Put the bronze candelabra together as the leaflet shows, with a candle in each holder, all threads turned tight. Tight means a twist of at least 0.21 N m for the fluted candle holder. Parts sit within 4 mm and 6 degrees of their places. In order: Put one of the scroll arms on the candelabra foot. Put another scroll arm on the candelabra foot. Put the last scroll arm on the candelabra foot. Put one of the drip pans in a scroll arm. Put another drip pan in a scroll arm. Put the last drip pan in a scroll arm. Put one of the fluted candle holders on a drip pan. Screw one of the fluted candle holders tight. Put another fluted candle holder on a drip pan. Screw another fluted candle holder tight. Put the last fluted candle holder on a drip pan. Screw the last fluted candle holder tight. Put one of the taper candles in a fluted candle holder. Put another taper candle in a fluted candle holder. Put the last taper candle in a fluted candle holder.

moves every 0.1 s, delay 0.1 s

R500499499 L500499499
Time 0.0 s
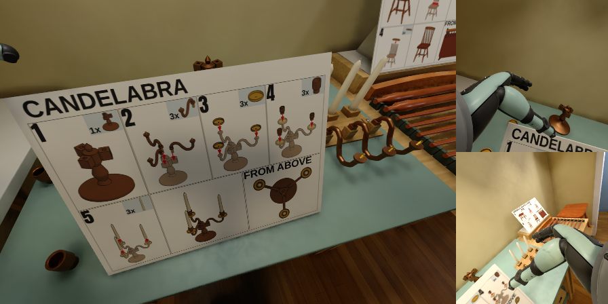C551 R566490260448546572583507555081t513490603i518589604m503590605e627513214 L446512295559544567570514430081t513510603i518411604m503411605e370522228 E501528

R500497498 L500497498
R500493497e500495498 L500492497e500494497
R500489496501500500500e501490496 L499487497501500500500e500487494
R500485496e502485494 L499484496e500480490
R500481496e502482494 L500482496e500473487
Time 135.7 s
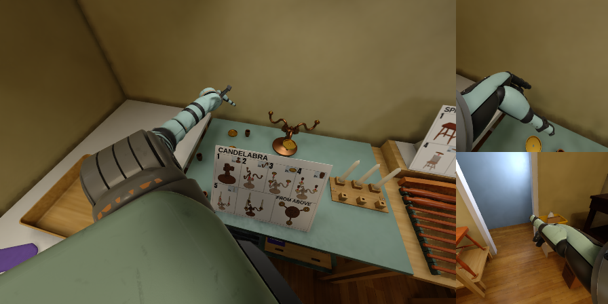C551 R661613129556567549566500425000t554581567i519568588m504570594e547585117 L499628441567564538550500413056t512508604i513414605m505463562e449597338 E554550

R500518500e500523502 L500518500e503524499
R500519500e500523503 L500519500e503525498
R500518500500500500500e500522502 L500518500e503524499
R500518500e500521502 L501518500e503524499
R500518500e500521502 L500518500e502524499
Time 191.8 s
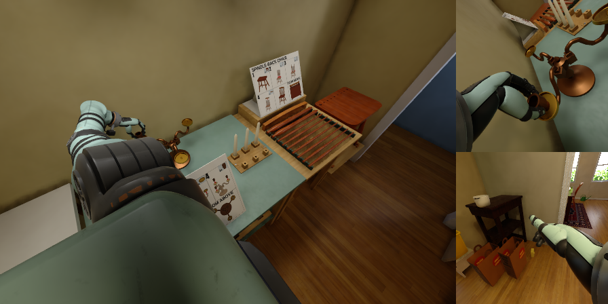C550 R662611130556567549566500425000t554581567i519568588m504570594e549596124 L395645397501600500432501426023t513479605i520443606m505442605e415582324 E554550

hold
Lt500494498i500503499m500502499
Lt500499500i500501500m500501500
Lt500501500i500499500m500499500
Lt500501500i500498500m500498500
Lt500502500i500497500m500497500
Lt500502500i500497500m500497500
Lt500504500i500496500m500496500
Lt500503500m500498500
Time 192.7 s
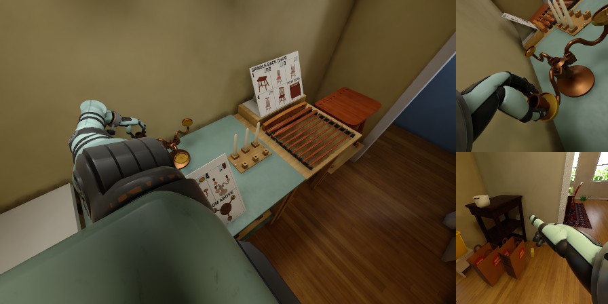C550 R662611130556567549566500425000t554581567i519568588m504570594e549596124 L395645397501600500432501426030t513482605i521440606m505439606e415582324 E554550

hold
Lt499500500i499499500
L500499501500493501500
L500499501499477501500
L501498499499464500500
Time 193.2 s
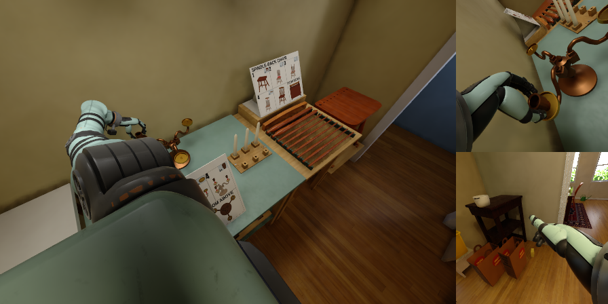C550 R662611129556567549566500425000t554581567i519568588m504570594e549596124 L394645398500600499445499416034t513484605i520437606m505437606e411584317 E554550

L501498498500457500500e478503459
L501498499501454500500
L503499500501452499500e492501480
L504499500500451499500e505514490
L502499502500449500500e513521500
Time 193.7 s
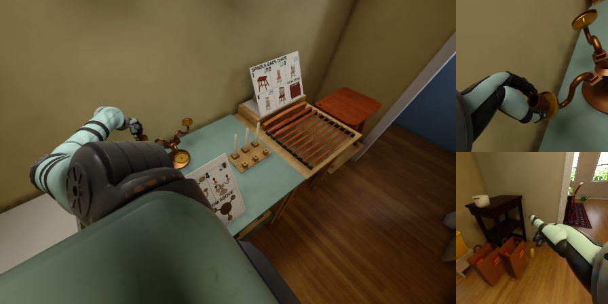C550 R662611130556567549566500425000t554581567i519568588m504570594e550596125 L395645397502600498529498404034t512484605i520437606m505437606e405586304 E554550

L500499502500447501500
L500499501500447501500
L500498501500447501500
L501499500499447501500
L502499500498448500500
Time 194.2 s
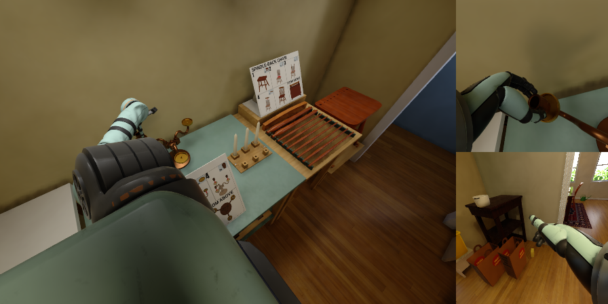C550 R662611130556567549566500425000t554581567i519568588m504570594e549596124 L394644398502600502596498474034t512484605i520437606m505437606e420597316 E554550

L502499500498448500500
L502500501497448501500
L503500500497462501500
L503499498498483500500
hold
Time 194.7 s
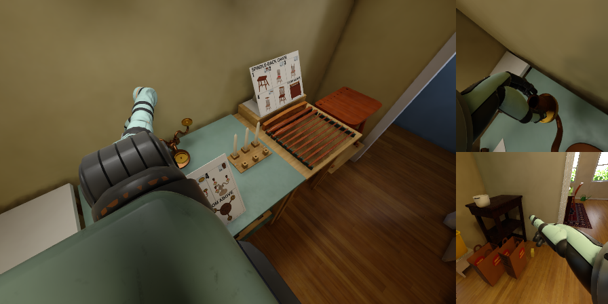C550 R662611129556567549566500425000t554581567i519568588m504570594e549596123 L394645397501600501589498546034t512484605i520437606m505437606e436591336 E554550

hold
hold
L501498500
Lt500495500i500504500m500504500
Lt500494500i500506500m500506500
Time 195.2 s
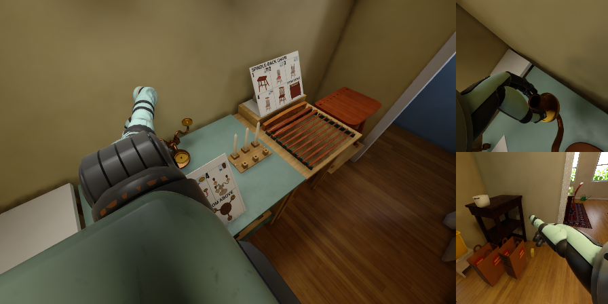C550 R662611130556567549566500425000t554581567i519568588m504570594e549596124 L394644397502600500589498546033t512483605i520438606m505438606e437591337 E554550

Lt500494500
Lt500494500i500506500m500506500
Lt501497499i500502499m500502499
Lt501492498i500503499m500503498
L501499500500505500500t501490497i500504499m500504498
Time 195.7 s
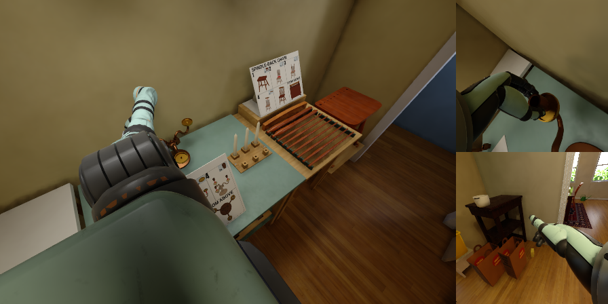C550 R662611130556567549566500425000t554581567i519568588m504570594e549596124 L394644397502600500589498546025t513480605i520442605m505442605e437591337 E554550

L500499501501524500500
L500499501501543500500t501490498i499505499m500505499e468522456
L500498499501551500500
L500499498500552500500t500490498
L500500499500552500500
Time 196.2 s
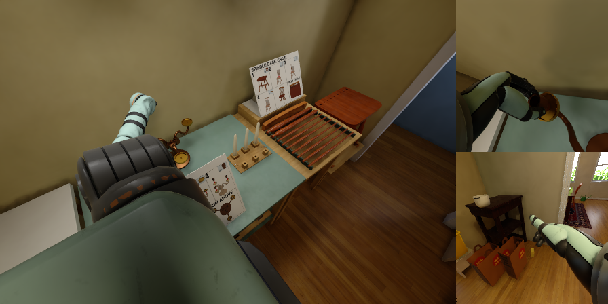C550 R662611130556567549566500425000t554581567i519568588m504570594e549596124 L394645398501600500597499474024t514479605i520442606m505443605e421598317 E554550

L501500500501553499500e461480464
L501499500501553499500
L501499500501552499500
L501500500501551499500
L501499500500551499500e489483500
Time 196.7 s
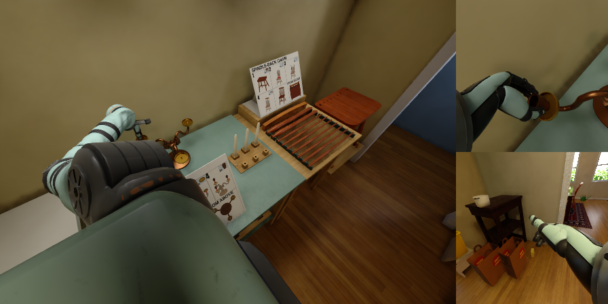C550 R662612130556567549566500425000t554581567i519568588m504570594e550596125 L395645398501600499531499405024t513478605i520442605m505442606e405586304 E554550

L500499501500550499500
L500499502501549499500
L501499502502546499500
L501499502501543499500
L501499501501534500500
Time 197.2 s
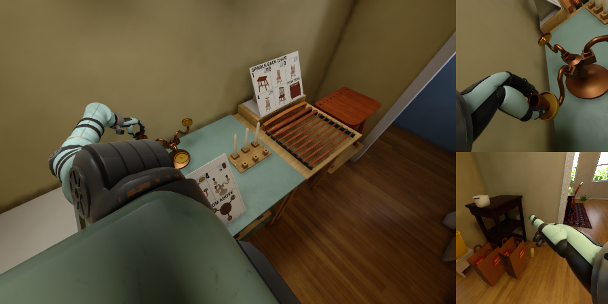C550 R662611130556567549566500425000t554581567i519568588m504570594e550596124 L394645398500600500444500417024t514479605i520442605m505443605e411584318 E554550

L502499501500517500500t498491498
L502498500499505500500
hold
hold
hold
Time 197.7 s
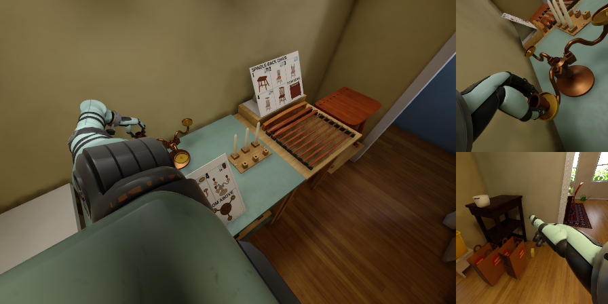C550 R662611130556567549566500425000t554581567i519568588m504570594e549596124 L395645397501600500432500426024t513479605i520442605m505443606e415582324 E554550

Lt499495499i500503499m500502499
Lt500499500i500501500m500501500
Lt500501500i500499500m500499500
Lt500501500i500498500m500498500
Lt500502500i500497500m500497500
L501499501t500502500i500497500m500497500
Lt500504500i500497500m500496500
hold
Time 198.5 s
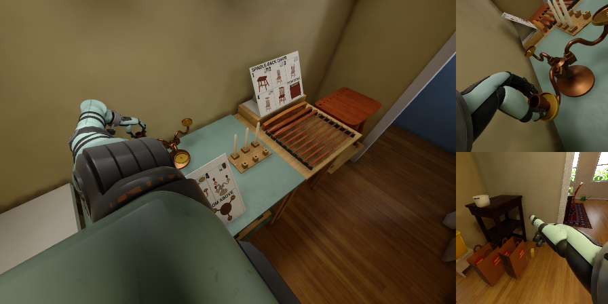C550 R662611130556567549566500425000t554581567i519568588m504570594e549596124 L395645398501600500432500426031t513483605i520439605m505439606e415582325 E554550

hold
Lt500501500
L500499500500492500500t500500499
L500499500500475500500
L501498499500462500500t500499500
L501498498500457500500
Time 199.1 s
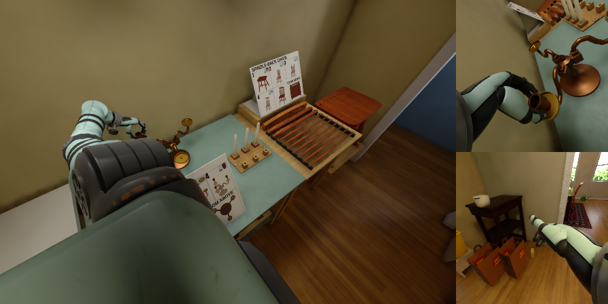C550 R662611129556567549566500425000t554581567i519568588m504570594e549596124 L394645397500600499453499412035t513484604i520438605m505437606e408585312 E554550

L502498499500454500500
L504499500500453499500e492499484
L504499501501452499500m500501500e505516491
L502499502501450500500
L501499502500448501500
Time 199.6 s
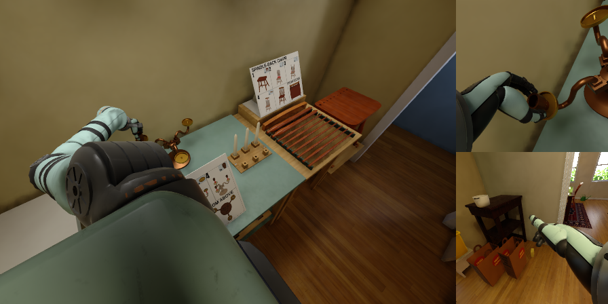C550 R662611130556567549566500425000t554581567i519568588m504570594e550596125 L395645397502600499539498408034t513484605i520438605m505437606e406587305 E554550

L500499502499447501500
L500499501499447501500
L501499500499448501500
L501498500498448501500
L502499501498447500500
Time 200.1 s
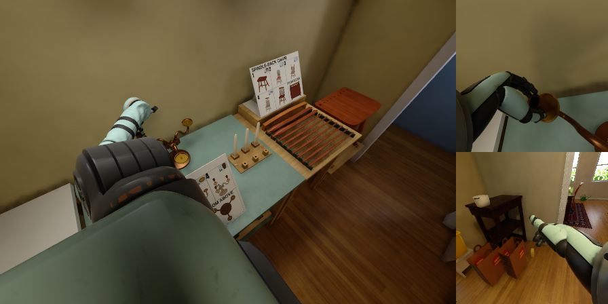C550 R662612130556567549566500425000t554581567i519568588m504570594e549596124 L394645398502600502599498483034t513484605i520438605m505438606e424597321 E554550

L502500501498448500500
L503499499498462501500
L504499498498483501500
hold
hold
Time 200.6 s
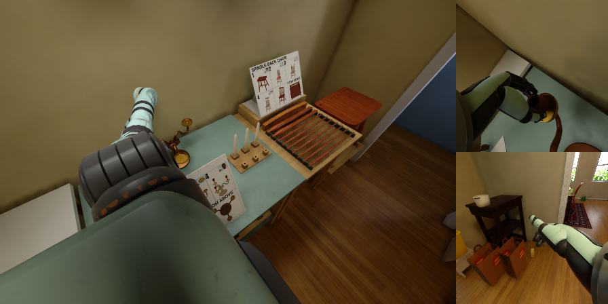C550 R662612129556567549566500425000t554581567i519568588m504570594e549596124 L394645397501600501588499547033t513484605i520438605m505438606e436591337 E554550

L500498499
hold
Lt500496500i500504500m500504500
Lt500494500i500505500m500506500
Li500505500
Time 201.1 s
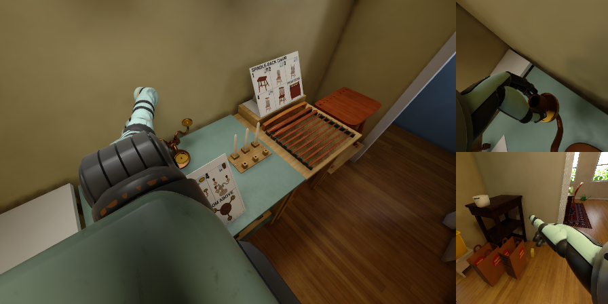C550 R662612130556567549566500425000t554581567i519568588m504570594e549596124 L394645398501600500589499546030t513482605i520439605m505440606e436590337 E554550

Lt500494500i500505500m500501500
Lt500497499i500501500m500502499
Lt500493498i499503499m500504498
L501499500500505500500t500490497i499504499m500506498
L500499500500524500500e480519473
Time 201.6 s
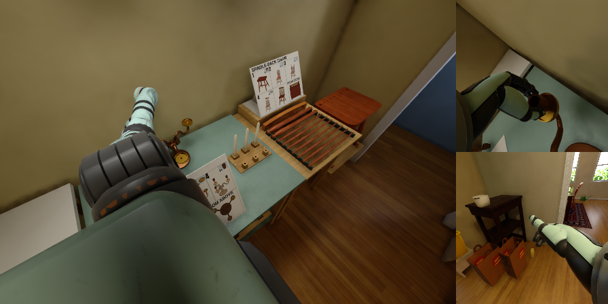C550 R662612130556567549566500425000t554581567i519568588m504570594e549596124 L394645397501600500590499544024t513479605i520442605m505442605e436591336 E554550

L500498500501543500500i500505499
L500499499501551499500
L500499498500553499500
L500499499500553500500
L501499500501552499500e462479465
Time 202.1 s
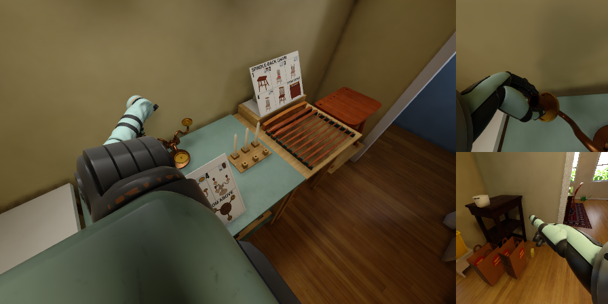C550 R662611130556567549566500425000t554581567i519568588m504570594e549596124 L395645398501600500589499455024t513479604i521442605m505442605e415595313 E554550

L501499501501552499500
L501499500501553499500
L501499500501552499500
L500499500501550499500
L499499501501548500500
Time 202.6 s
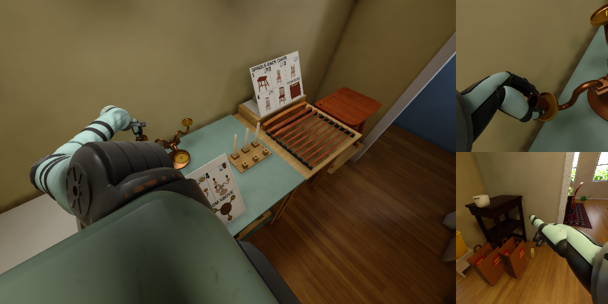C550 R662611130556567549566500425000t554581567i519568588m504570594e550596124 L395645397501600499512499401024t513479604i521443605m505442605e403582305 E554550

L499498502501547500500
L501498502501546499500
L501499502501544499500
L501499502501536500500
L502498501501519500500
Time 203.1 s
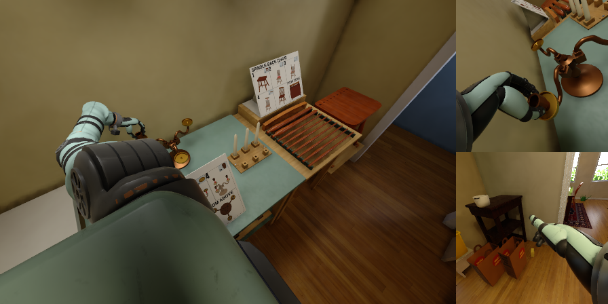C550 R662611130556567549566500425000t554581567i519568588m504570594e550596124 L394645398500600500436500423023t514479604i521442605m505443605e413583322 E554550

hold
hold
L502498500499500500500
hold
hold
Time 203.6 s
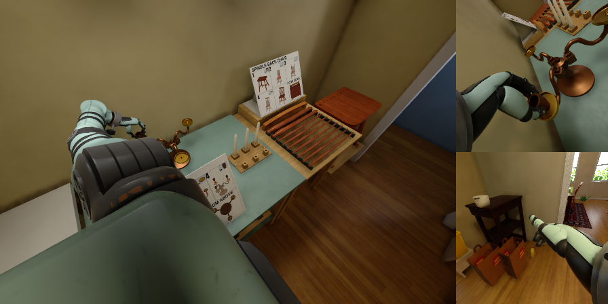C550 R662611130556567549566500425000t554581567i519568588m504570594e550596124 L395645397501600500432500426024t514479604i521443605m505443605e414582324 E554550

Lt499494499i499503499m500502499
Lt500499500i500501500m500501500
Lt500501500i500499500m500499500
L501499500t500501500i500498500m500498500
Lt500501500i500497500m500497500
Lt500502500i500497500m500497500
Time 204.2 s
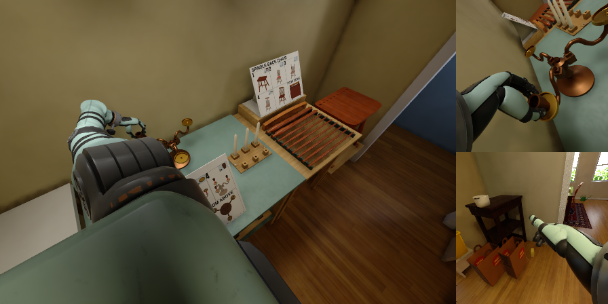C550 R662611130556567549566500425000t554581567i519568588m504570594e549596124 L395645398501600500432500426028t513481605i521441605m505441605e414582325 E554550

Lt500503500i500497500m500497500
hold
Li500498500
Lm500499500
L501499501500493500500i499499500
L500499501500477500500t499500500
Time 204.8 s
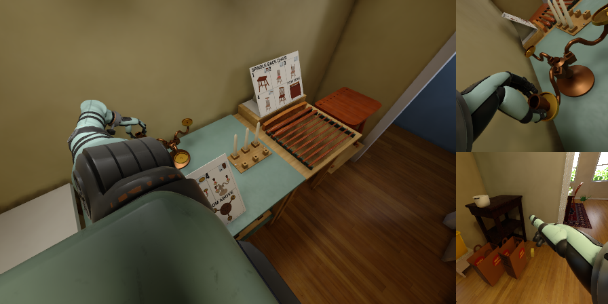C550 R662611130556567549566500425000t554581567i519568588m504570594e549596124 L395645398501600500436500423034t513484605i521437605m505438605e413582322 E554550

L500498499499464501500
L501497498500458500500
L502498499501455500500e481490472
L503499499500454499500e491497482
L503500500500453499500e501510490
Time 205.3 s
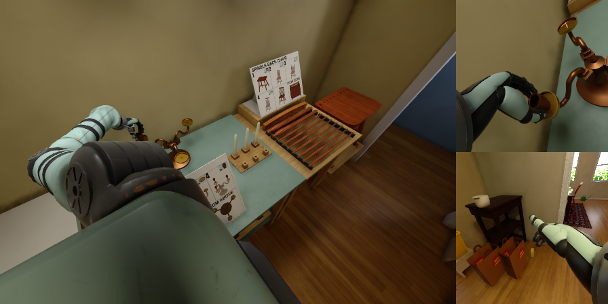C550 R662611130556567549566500425000t554581567i519568588m504570594e550596125 L395645397501600498509498400034t512484605i520437605m505437605e403582306 E554550

L502499502501451500500
L501498502501449501500
L500498502500447501500
L500499501499447501500
L500499501498447501500
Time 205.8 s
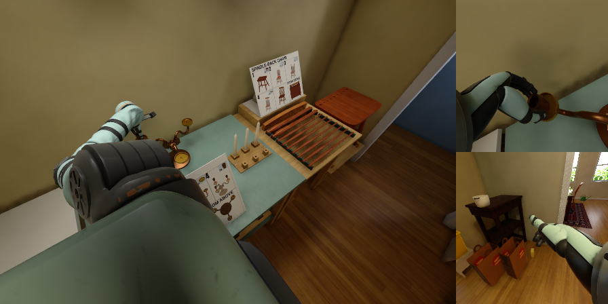C550 R662611130556567549566500425000t554581567i519568588m504570594e549596124 L394645398502600501587498451034t512484605i520437605m505437605e413593311 E554550

L501499501498447501500
L502499501498448501500
L502499501498448500500
L503499499498458500500
L503498498498479501500
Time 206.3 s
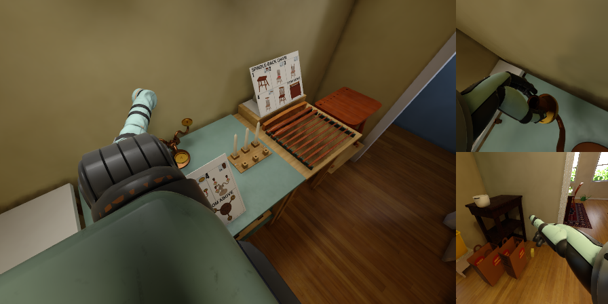C550 R662611129556567549566500425000t554581567i519568588m504570594e549596124 L394645398502600502591497542034t512484605i520437605m505437605e434591335 E554550

hold
hold
hold
hold
Lt500497500i500502500m500502500
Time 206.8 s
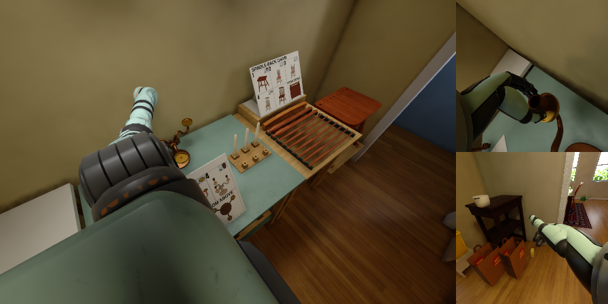C550 R662611130556567549566500425000t554581567i519568588m504570594e549596124 L394645397501600501589499547034t512484605i520437605m505437605e435590337 E554550

Lt500494500i500505500m500505500
hold
Lt500495500i500505500m500505500
Lt500500499i500505500m501500500
Lt500496499i500502499m500502499
Lt501491498i500503499m500503499
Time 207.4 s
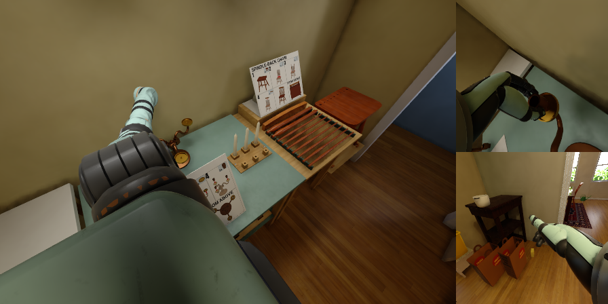C550 R662611130556567549566500425000t554581567i519568588m504570594e549596124 L394645397501600500589499546026t512481604i520442606m506441605e435590337 E554550

Lt501489498m500504499
L501499500500502500500t501490498i499503499m500504499
L500499501501520500500i499504499
L500499500501540500500e467520458
L500499499500550500500
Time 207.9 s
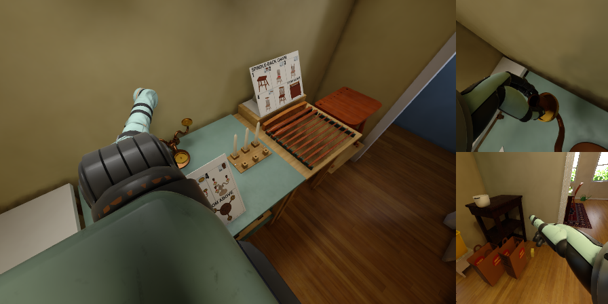C550 R662611129556567549566500425000t554581567i519568588m504570594e549596124 L394645398501600501598499518024t513479604i520442605m505442605e428595327 E554550

L500499498500553500500
L500499499501553499500
L500499500501552499500
L501499500500553500500
L502499500500553499500
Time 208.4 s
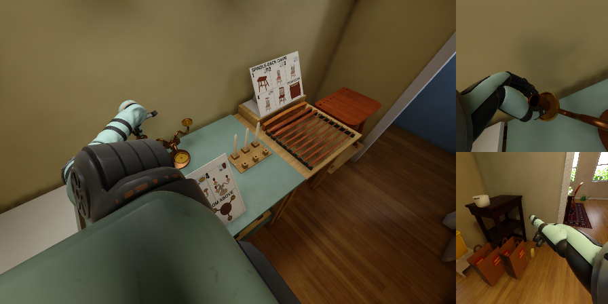C550 R662611130556567549566500425000t554581567i519568588m504570594e549596124 L395645398501600499568499427024t514479604i520441605m505442605e408589307 E554550

L502500501501551499500
L501500501501549499500
L500499501501547499500
L500498501501547500500
L500498502501546500500
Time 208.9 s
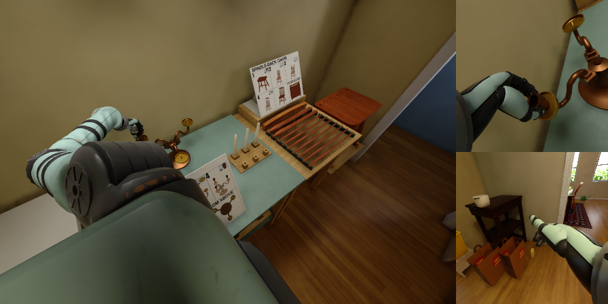C550 R662611130556567549566500425000t554581567i519568588m504570594e550596125 L395645397500600499481499402024t513478604i520441605m505442605e405583308 E554550

L501499502501544499500t499492498
L502499501501540499500
L502499500501524500500
L502498500500508501500
L502498500499502501500
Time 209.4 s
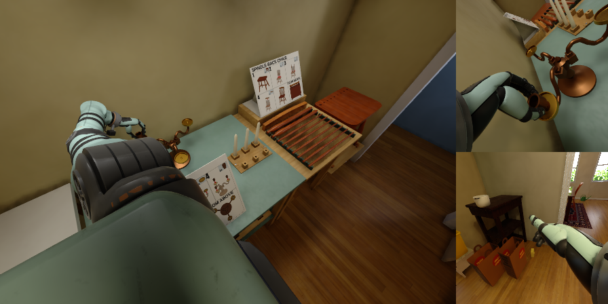C550 R662611130556567549566500425000t554581567i519568588m504570594e549596124 L395645397501600501432501426024t513479604i520442605m505442605e414582323 E554550

hold
hold
Lt500493499i500503500m500502499
Lt500498500i500501500m500501500
Lt500501500i500499500m500499500
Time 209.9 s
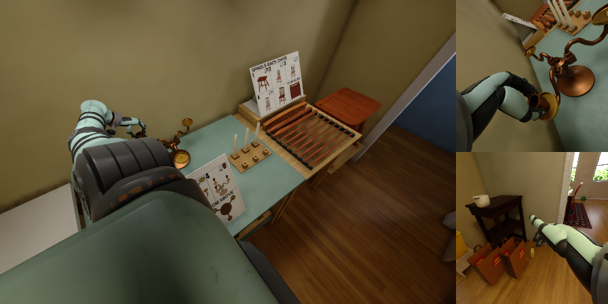C550 R662611130556567549566500425000t554581567i519568588m504570594e550596124 L395645398501600500432501426026t512480605i520442605m505442605e414582324 E554550

Lt500501500i500498500m500498500
L501499500t500501500i500497500m500497500
Lt500502500i500497500m500497500
Lm500497500
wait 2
Lt500501500i500499500
L501498500500497500500
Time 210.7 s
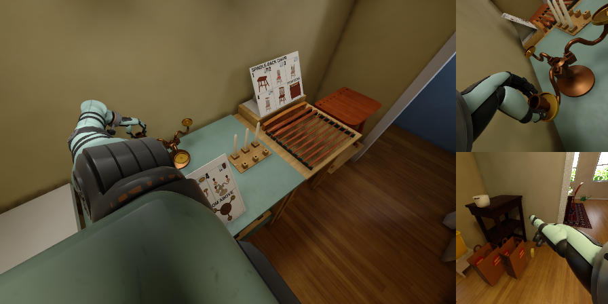C550 R662611130556567549566500425000t554581567i519568588m504570594e549596124 L395645398501600500432501427032t512483605i520438605m505438605e414582324 E554550

L500499500499482500500
L499499500499466501500
L500498499500459500500
L501498499501456500500
L503499499500455500500e485488481
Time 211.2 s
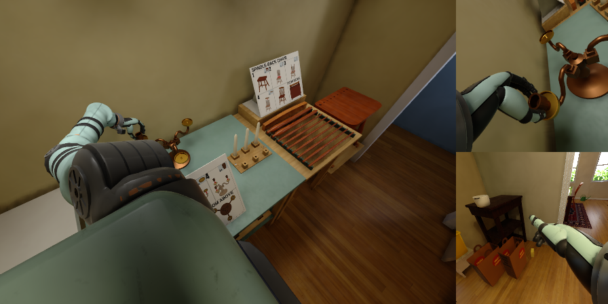C550 R662611130556567549566500425000t554581567i519568588m504570594e550596124 L394645398500600498478498402034t512484605i520438605m505438605e404581308 E554550

L504499500500455499500e496502488
L503499501501453500500e505514496
L501499502501450500500
L500498502500448501500
L500499501499447501500
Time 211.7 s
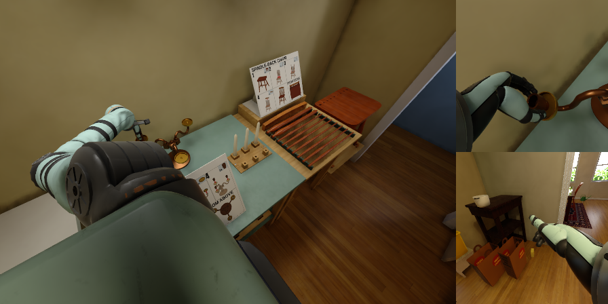C550 R662611130556567549566500425000t554581567i519568588m504570594e549596124 L395645397503600500563498422034t512484605i520438605m505438605e407588308 E554550

L500499501499447501500
L501499501499448501500
L501499500498448501500
L501499500498447500500
L502499500498451500500
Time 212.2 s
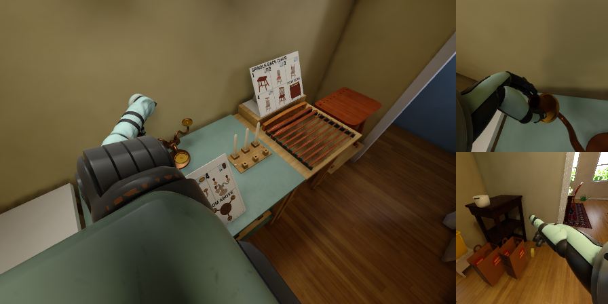C550 R662611130556567549566500425000t554581567i519568588m504570594e549596124 L394645398502600502599498512034t512484605i520438605m505438605e428594328 E554550

L503499499498470501500
L503498499498490501500
hold
hold
hold
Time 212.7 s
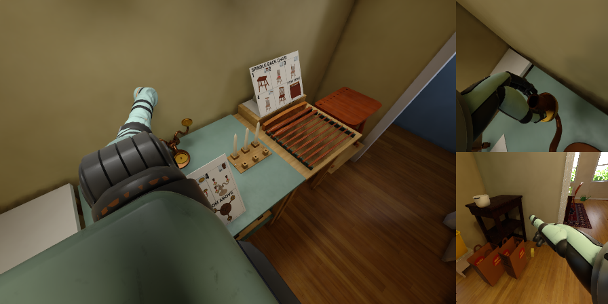C550 R662611130556567549566500425000t554581567i519568588m504570594e549596124 L394645397501600500588499547034t512484605i520438605m505438605e434589337 E554550

hold
Lt500494500i500505500m500505500
hold
Lt500494500i500505500m500505500
Lt500497500i500505500m500499500
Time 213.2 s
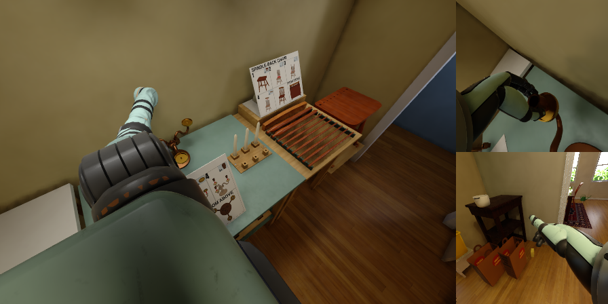C550 R662611130556567549566500425000t554581567i519568588m504570594e549596124 L394645397501600500588499547026t512480605i520442606m505441606e434589337 E554550

Lt500497499i500501499m500502499
Lt501492498i500503499m500504499
Lt501493498i500502499m500504499
Lt500494499m500502500
L500499500501512500500m500503499
L500499500501533500500e471520463
L500499499500547500500t500493499
